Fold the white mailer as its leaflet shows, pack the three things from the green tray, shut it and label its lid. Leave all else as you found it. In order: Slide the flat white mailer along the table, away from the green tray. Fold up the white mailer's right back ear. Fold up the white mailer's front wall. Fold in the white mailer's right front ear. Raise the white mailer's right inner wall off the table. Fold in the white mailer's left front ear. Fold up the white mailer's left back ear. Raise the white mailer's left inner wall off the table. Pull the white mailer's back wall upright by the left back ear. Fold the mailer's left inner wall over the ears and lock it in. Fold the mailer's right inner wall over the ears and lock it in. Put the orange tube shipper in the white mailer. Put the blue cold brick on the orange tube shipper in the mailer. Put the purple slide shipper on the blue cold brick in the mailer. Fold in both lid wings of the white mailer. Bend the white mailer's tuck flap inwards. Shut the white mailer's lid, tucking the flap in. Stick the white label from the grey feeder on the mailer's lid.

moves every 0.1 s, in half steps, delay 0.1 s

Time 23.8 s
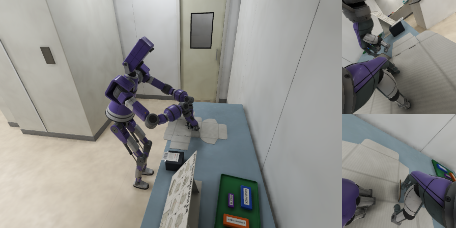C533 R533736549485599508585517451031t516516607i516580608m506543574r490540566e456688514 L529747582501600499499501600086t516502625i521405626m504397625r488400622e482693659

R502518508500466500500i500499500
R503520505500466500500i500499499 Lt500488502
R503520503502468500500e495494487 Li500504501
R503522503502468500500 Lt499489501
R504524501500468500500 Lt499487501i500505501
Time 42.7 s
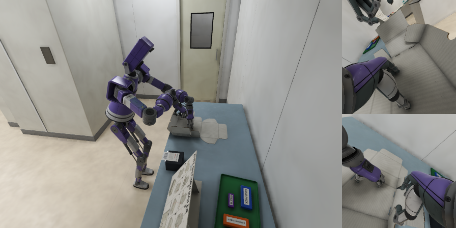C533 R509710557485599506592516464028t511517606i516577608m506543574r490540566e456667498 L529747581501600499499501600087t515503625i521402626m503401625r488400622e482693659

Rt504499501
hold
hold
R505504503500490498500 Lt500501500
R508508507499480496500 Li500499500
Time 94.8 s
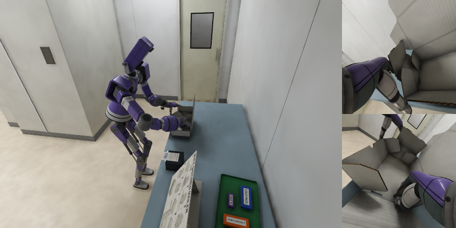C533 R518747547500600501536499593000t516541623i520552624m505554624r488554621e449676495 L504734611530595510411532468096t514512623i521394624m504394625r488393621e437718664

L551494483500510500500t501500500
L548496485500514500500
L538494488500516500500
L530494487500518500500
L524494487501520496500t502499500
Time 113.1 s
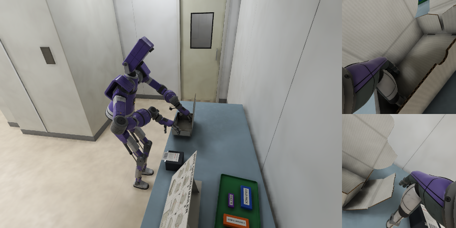C533 R492719521525596491591474468096t515488623i521604625m504606626r488606622e411666474 L523746598507599511411501545079t516500625i521408626m504406625r487406621e468700674

Lt506483501i502498500
hold
Lt506484501i502498500
Li502497500
Lt505484501
Lt505485501
Li503496499
hold
Li503495499
hold
R497528503500508498500 Lt505486501
R484568510497518495500
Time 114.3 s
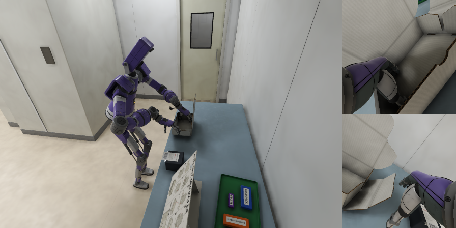C533 R492719521525596491591474468096t515488623i521604625m504606626r488606622e411666474 L523747598507599511411501545080t515500625i522406625m504406625r487406621e468700674

R476584520494526493500e525570529 Li501497500
R477566527494528493500 Lt505487501i501498500
R487540552496530493500
R495522581496528493500 Li500499500
R514510593497526497500i500502499e580592593
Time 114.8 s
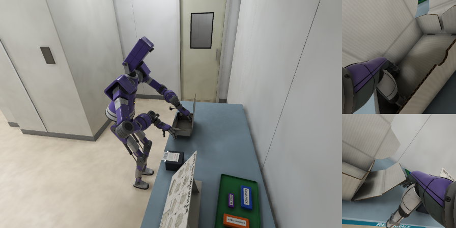C533 R487734529528594482579466448096t515488623i521604625m504606626r488607622e422688487 L523747598507599511411501545081t514501625i522404625m504406625r487406621e468700673

R540500581498524500500e583566590 Lt506487500i500501500
R558494561500518502500i500503499e574538578
R565492543500510502500i500505498e560518559 Lt506488500i499502500
R555490529498496500500 Lt506487501
R542488515497480497500i500501499
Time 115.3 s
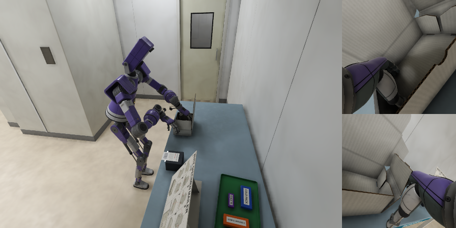C533 R498733546526594477569465437096t515488623i521605625m504606626r488607622e439697504 L523747598507599511411501545081t514501624i522403625m504406625r487406621e468700673

R528488508497468495500 Li499503501
R524490507497462495500
R521492510497462495500 Li499504501
R521496510497464495500e491472467 Lt507487502
R517498511497466495500i501505498e491470467 Li499504501
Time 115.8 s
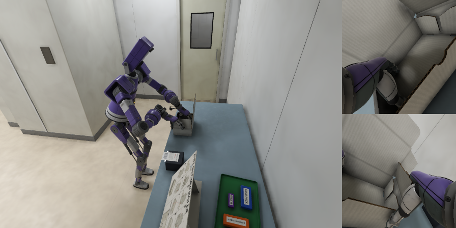C533 R504730549536591482583460461096t515488623i520602625m504606626r488607622e437691497 L523747598507599511411501546081t514501624i521404625m504406625r487406621e468700673

R515500511498466498500i501506498 Lt507486502i499505501
R511502512500466502500i502507498
R511504514503466505500i503506498 Li500505501
R509506514505468511500i504503499 Li501505501
R509508512503472516500i504500500 Lt508487501
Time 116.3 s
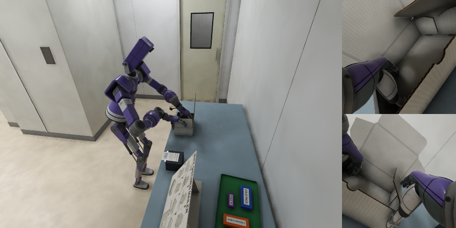C533 R507730552540591492590459484096t515488623i519609623m504606626r488607622e434685491 L523747598507599511411501545080t514501625i520405625m504406625r487406621e469700673

R511512512496474517500i504498501 Li502505501
R509514514486478519500i503497501m501499500
R506516517480480521500i501496501 Li502506501
R505516515478482521500i499497501m502496500e542482515 Lt508488501
R505518513476482524500i498499501m502496501
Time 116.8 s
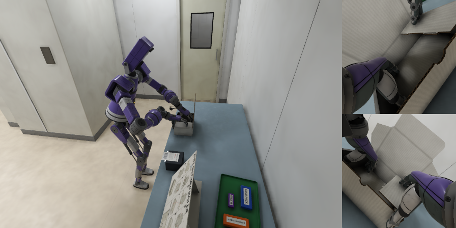C533 R508732556527596492596474509096t515488623i523606623m503610624r488607622e440679490 L523747598507599511411501545080t515500625i520405626m504406625r487406621e468700673

R503518512477484525500m502495501
R501518512481484527500 Li502507500
R500518510484486528500m501495501 Lt507488501
R501520506486492532500
R501520504487500534500m500497501 Lt507488501
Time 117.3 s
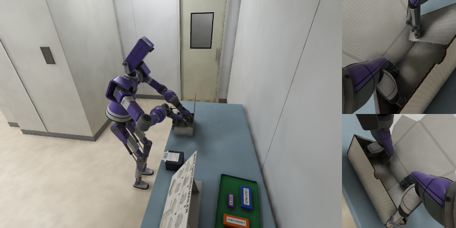C533 R507735559510597478597495524096t515488623i521606624m505606625r488607621e448676495 L523747598507599512411501545080t515501625i521405625m504406625r487406621e469700673

R500518500490508531500m500500501r499499500
R501516496492514528500m499502500r499498501 Li501507501
R503512487496522521500e521494520 Lt507488501
R504508483499530513500m499502499
R502506481500532508500r499496501
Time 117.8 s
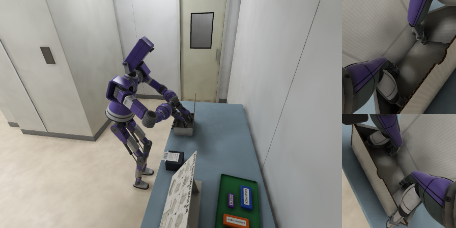C533 R506739558482594471597522513096t515488623i521606624m504605626r488610621e457674502 L524747598507599511411501545080t515501624i521405625m504406625r487406621e469700673

R502506481499530506500 L495530505i501507502
R501508475499526504500r497493502 L496530509
R500510473501522504500r494492503 L499530513
R500510471501516504500r492491504 L499532515t503492501i499506501
R500512471499514506500r490490504 L500532518t501494501
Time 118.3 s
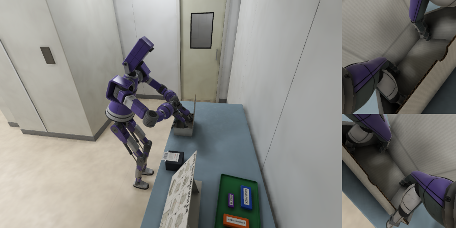C533 R506739556475594477597524496096t515487623i521606624m506607625r495611619e456675502 L523746598506599510411501546075t520497625i523408626m504406625r489404621e468700674

R500512471r489489504 Lt499495501i499503500
Rt501501500r488488504 L502534518t497497501
R498514474497514505500m498500500r487487504 L502534518t495498500i499501499r497503501
Rr486486504 Lt493498500i499500500
Rt500501500r485486505 Lt492499500i500499500r496504501
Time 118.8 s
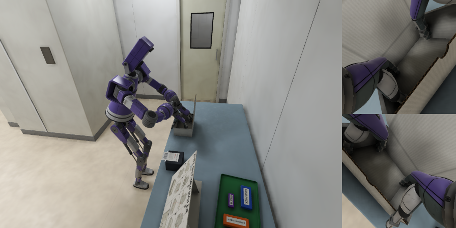C533 R506739555475594478597524496096t516488623i521606624m507606625r495611620e456675502 L523746598506599511411500547073t522496625i521410626m504406625r490403621e469699674

Rt500502500r485485505 Lt491499500i500498500
Rr484485505 Lt490500499r496505501
Rt500502501r484484504 Lt489500499i500498499r495505501
Rt500502501r483483504 Lt488500499r495506501
Rt500504501 Lt487500499
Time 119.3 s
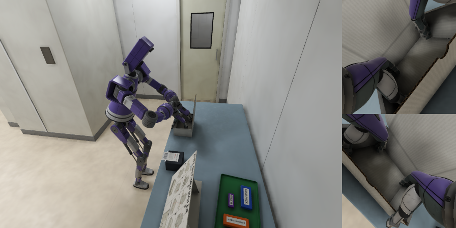C533 R506739555476595478597524496096t516489623i521606624m506606625r494609620e456675502 L523746598506599511411500546077t520498625i520407625m504406625r489403621e469700673

Rt500504501r482482504 Lt486501499r495507502
Rt500503500 Lt486501499r495507502
Rr481481504 Lt485501499r495507502
Rt499502500 Lt485501499r495507501
Rt499502501r480480504 Lt484501498
Lt483501498r495508501
Rr480479504
Lt483501498
Rt499503500 Lt482501498
Rr480478504
Rr481478504 Lt481500498r495509500
Rt500502501
Rr481477504 Lt481500498
Lt481500498r496509501
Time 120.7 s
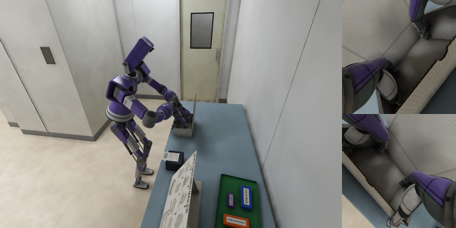C533 R506739555476595479597524497096t516490623i521606624m506606625r494608621e456675502 L523746597506599510411501546078t517499624i521406625m504406625r487404621e469700673

Lt480500497
Rr482477504
Rt499503500m498500500r482476504 Lt480501497
Lt479501497r497510501
Lt479500497
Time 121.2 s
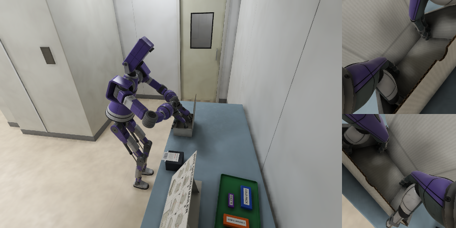C533 R506739555476595478597524496096t516490623i521606624m505606625r493608621e456675502 L523747597506599510411501546078t517499624i521406625m504406625r487404621e468700673

Rr483476504
Rr483476504
R497514476
R496514470r483476504
R495514466
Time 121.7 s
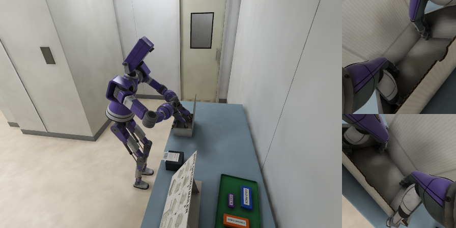C533 R506739555476595478597524496096t516491622i521606624m505606625r492607621e456675502 L523747597506599510411501546078t517499624i521406625m504406625r487404621e468700673

R494514464 Lr498510502
R495514466r483476504 Lt479499498r498511502
R495514468495514507500t497502501
hold
Lr497511501
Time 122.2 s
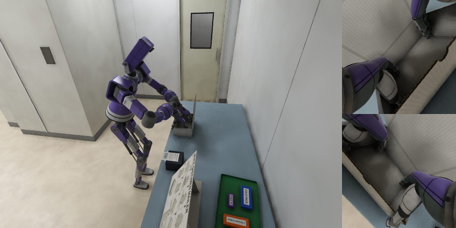C533 R506738554476595478597524497096t517490622i521606624m505606625r492606622e455675500 L523746597506599510411501545078t517500625i521406625m504406625r488404622e468700673

Lt480498497
hold
Rt496505501 Lt480498497
Lr497511500
hold
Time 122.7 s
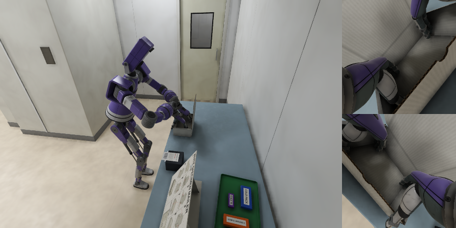C533 R506738553475594478597525497096t517489623i521606624m504606625r492606622e455675500 L523747597506599510411501546080t517501624i521406625m504406625r488405622e468700673

Rt495504500r485478503
Rr486479502 Li501499501
hold
Rt496503501 Lt481497498
Rr486480502
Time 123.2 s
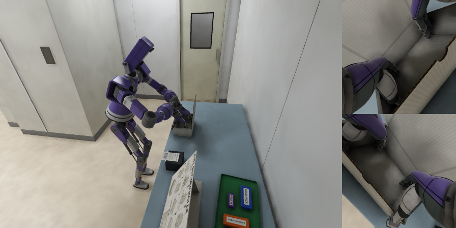C533 R506739553474594478597525496096t516489622i521606624m504606625r489605622e455675501 L523747597506599509411501546080t517502624i521407626m504406625r488405621e468700673

hold
Rt496505501
Rr486481503 Li501498499
hold
Rr485481503
Li501498500
Rr485481503 Lt482497498
Lr497511501
Rr485482503 Li501499500
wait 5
Rr485483503 Li501500500
hold
Lt483497498
Li500500501
hold
hold
